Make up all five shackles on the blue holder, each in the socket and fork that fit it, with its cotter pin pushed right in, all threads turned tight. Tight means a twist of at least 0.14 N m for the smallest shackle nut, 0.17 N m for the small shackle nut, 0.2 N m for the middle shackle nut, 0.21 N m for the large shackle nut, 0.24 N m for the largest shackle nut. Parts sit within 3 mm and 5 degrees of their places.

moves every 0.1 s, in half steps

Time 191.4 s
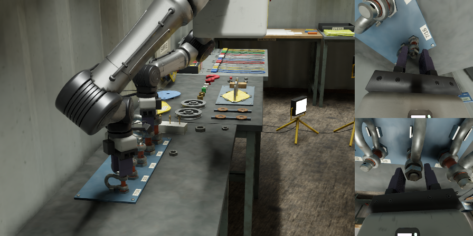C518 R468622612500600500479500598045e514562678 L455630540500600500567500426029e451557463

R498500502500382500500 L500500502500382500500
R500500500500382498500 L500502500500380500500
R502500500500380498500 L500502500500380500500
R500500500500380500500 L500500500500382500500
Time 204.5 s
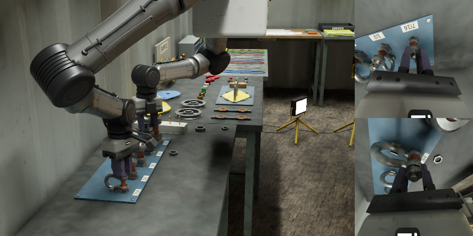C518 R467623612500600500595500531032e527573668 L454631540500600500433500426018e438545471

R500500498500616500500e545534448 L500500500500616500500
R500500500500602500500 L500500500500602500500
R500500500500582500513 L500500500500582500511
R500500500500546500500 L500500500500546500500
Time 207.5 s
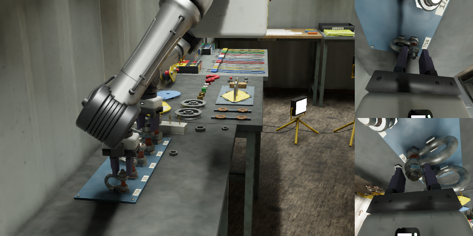C518 R468623612500600500411500545045e504554682 L455631540501600500600499496029e462565461

R500500500500380500500 L500500500500386502500
R500500500500380500500 L502500500500386500500
R500500500500382500500 L500500502500386500500
R500500498500382500500e455466501 L498500500500384500500e553530509
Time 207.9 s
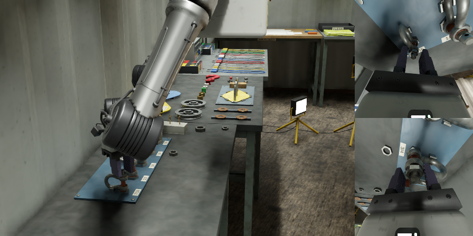C518 R468623612500600500408500460045e496548683 L454631540500600500569499572029e474572462

R500500500500380500500 L500500500500384500500
R498498500500380500500 L500500500500384500500
R500498500500382498500 L502502500500386500500
R500500500500382500500 L502502500500388502500
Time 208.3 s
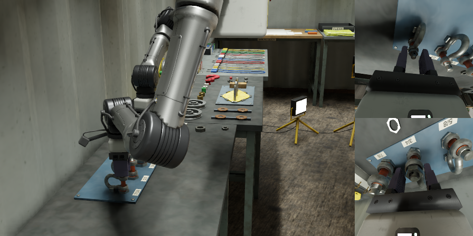C518 R468623612500600500472500404045e486541683 L454631540500600501492499600029e487579465

R500500500500382500500 L500502500498402502500e554524525
R500500500500380500500 L500502500500422500500
R498498500500380500500 L498502500500456500500
R500500500500384500500
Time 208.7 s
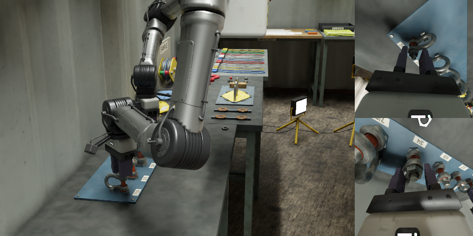C518 R467623612500600500555500417045e477533681 L454631540500600500440500580029e496583470

R500500500500398500500
R498500500500418500460 L498498500500500500471
R500498500500454500460
R500500500500484498460 L500500500
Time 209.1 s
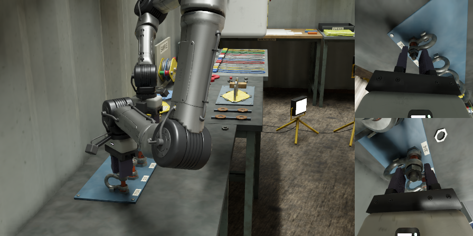C518 R467623612499600500592501461041e470527677 L454631540500600500439500579023e496583470

R500500500500498498460
hold
hold
hold
hold
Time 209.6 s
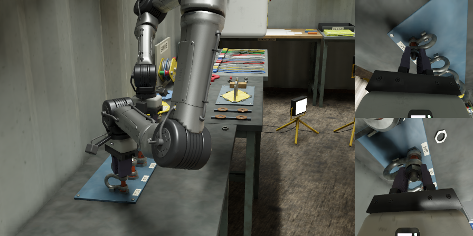C518 R467623612500600500593500462032e470527677 L454631540500600500439500579018e496583470

R502500498500536500500 L500500500500534500500
R502500498500572500500 L500500502500572500500
R500500500500596500500 L500500500500596500500
R500500500500610500500 L500500500500606500500
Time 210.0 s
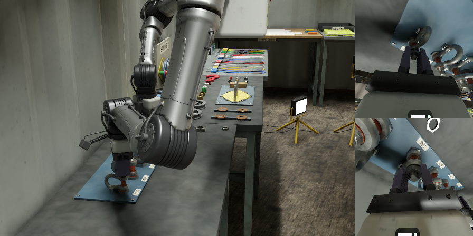C518 R467623612500600500560500420032e475531680 L454631540500600500488500599018e489580466

R500500500500616500500 L500500500500612500500e432466474
R500500500500616500500 L500500500500614500500
R500500500500616500500 L500500500500614500500
R500500500500616500500 L500500500500614500500
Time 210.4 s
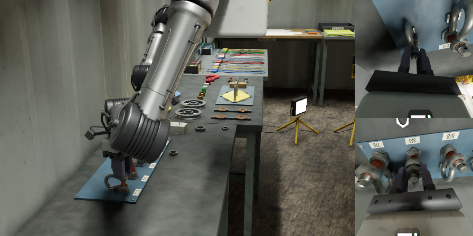C518 R468623612500600500480500402032e485540683 L454631540500600500565500576018e476573462

R500500500500616500500 L500500500500614500500
R500500500500616500500 L500500500500614500500
R500500502500616500500 L500500500500614500500
R500500502500616500500e535528499 L500500500500614500500e444464505
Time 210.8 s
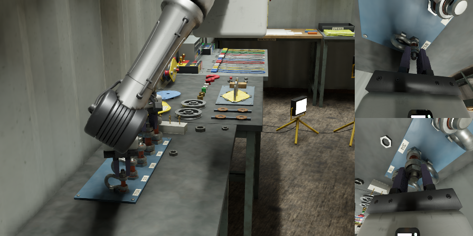C518 R467623612500600500419500442032e494547683 L454631540501600501599499513018e465566461

R502500502500616500500 L500500500500614502500
R502500502500616500500 L500500500500614502500
R502500502500616500500 L500500502500614500500
R502500500500616498500 L500500502500614500500
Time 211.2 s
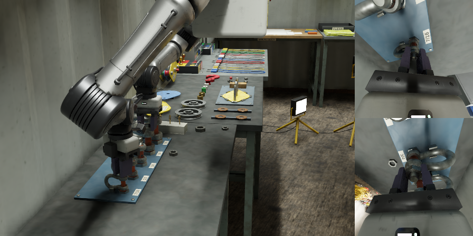C518 R467623612500600499405500533032e502553682 L454631540501600500569500427018e454559463

R502502500500616498500 L500500502500614500500
R502502500500616498500e531528488 L500500502500614500500
R502502500500616498500 L500500502500614500500
R502502500500616500500 L500500500500614500500e454458525
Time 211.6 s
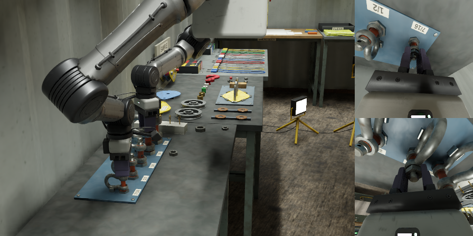C518 R467623612500600500462500592032e509559680 L454632540501600500493500400018e445552466

R502500500500616500500 L500500500502614500500
R502500500500616500500 L500500502500614500500
R502502500500616500500 L500500502500614502500
R502502500500616500500 L500500502500614502500
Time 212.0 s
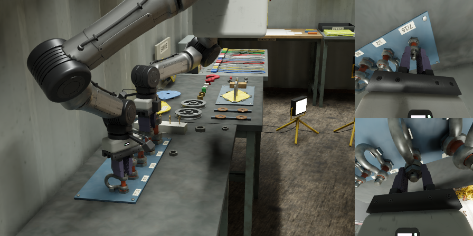C518 R467623612500600500544500590032e519566675 L454632540500600500421500439018e435543473

R502502500500616500500e541532468 L500500500500616500500
R502500498500616500500 L500500502500612500500
R502500498500616500500 L500500502500596500500
R502500498500616500500e545536452 L500500500500576500500
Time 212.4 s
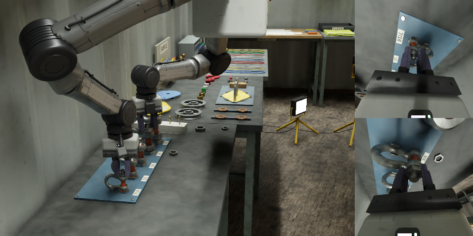C518 R467623612500600500597500526032e528573667 L454632540500600500400500509018e428534483

R502500498500616500500 L500500500500544500500
R500500498500614500500
R500500498500598500500
R500500498500578502500e530520453 L500500502500502500500
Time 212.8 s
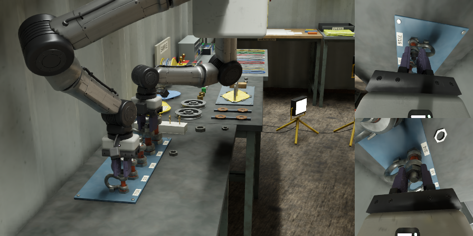C518 R467623612500600500588500452032e537580655 L454632540500600500402500521018e427531485

R500500498500544502500
R500500500500516500500
R500500500500506500500
hold
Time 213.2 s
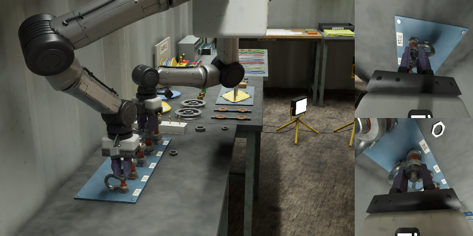C518 R467623612500600500581500442033e539581652 L454632540500600500402500521018e427531485

L500500502500504500500
L500500502500516500500
L500500500502528500500
L500500500502524500500
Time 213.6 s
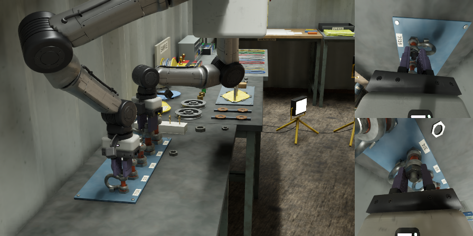C518 R467623612500600500581500442033e539581652 L454632540500600500405500533019e426530487

hold
hold
L500500500500482500500
L500500500500468500500
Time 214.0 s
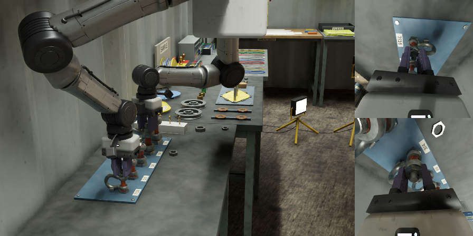C518 R467623612500600500581500442033e539581652 L454632540500600500404500526019e426530487

L500500500500476500500
R500500500500504500516 L500500500500492500514
hold
hold
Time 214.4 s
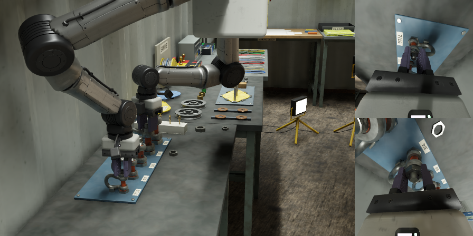C518 R467623612500600500581500442033e539581652 L454632540500600500402500520018e427532485

hold
hold
hold
R500498500500496500500 L500498500500494500500
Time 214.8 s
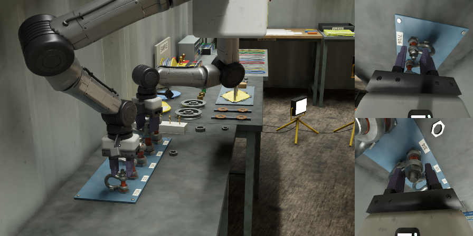C518 R468623612500600500581500441049e539581651 L454632540500600500402500519033e427532485

R500488500500472500500 L500488500500474500500
R500472500500446500500 L500478498500448500500
R500452500500432500500 L499466494500420500500
R505442503500428500500e464470558 L500462488500398500500
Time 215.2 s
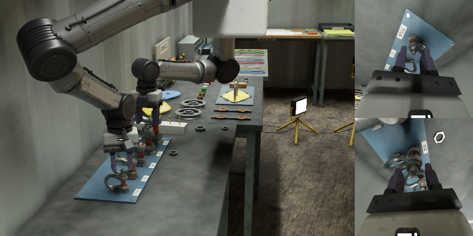C518 R468616612499600500597501476049e535579658 L454626539500600500403500475033e429533479

R530456524500428500500e488454577 L497468477500390500500
R557480552500428498500 L495476466500388500500
R585510575500418498500 L496480460500388500500
R599528586498404500500 L494480460500386500500
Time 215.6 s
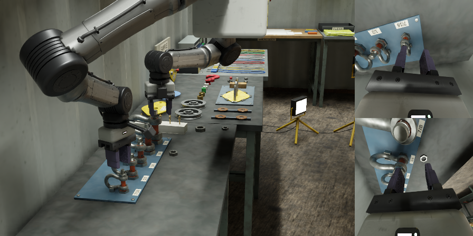C518 R478613621500600500597500525049e538566677 L453621533500600500444500417033e436537463

R608534591500398500500 L494482460500388500500
R608534591500396500500 L492482460500388500500
R606536591500396498500 L492480460500388500500
R604536593500396498500 L492480460500388500500
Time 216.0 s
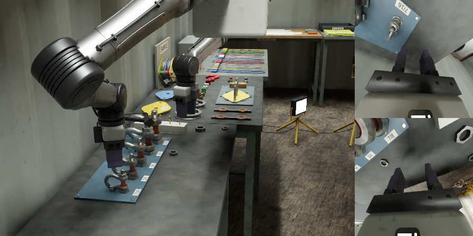C518 R501620640500600500553500585049e549539697 L452617525500600500523500403033e446539449

R604536593500398500500 L494480460500388500500
R606534591500398500500 L494482458500386500500e540496455
R606534591500396500500 L494482460500388500500
R602534588500398500500 L492480460500388500500
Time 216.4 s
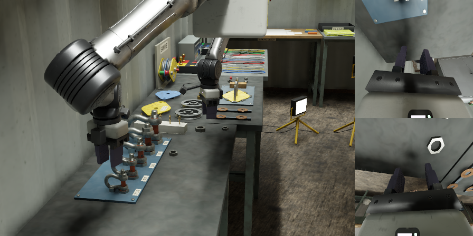C518 R526629662500600500471500596049e551518704 L450612515500600500592500460033e455539439

R592532580500410500500 L494480460500388498500
R578526567500424498500 L492480460500388498500
R554518546500446498500 L492480460500388500500
R535510530500466500500 L494480460498388500500
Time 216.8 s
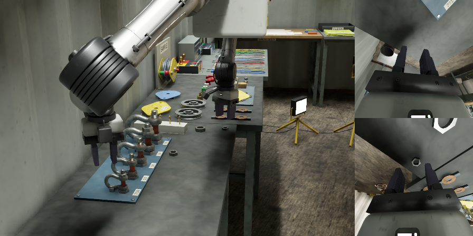C518 R541633675500600500429500570049e552512705 L449608506500600501592500540033e464537431

R516504513500484500500 L494482460498388500500e529480469
R503502505 L492482460500390500500
L493482464500402500500
L496486471500420500500
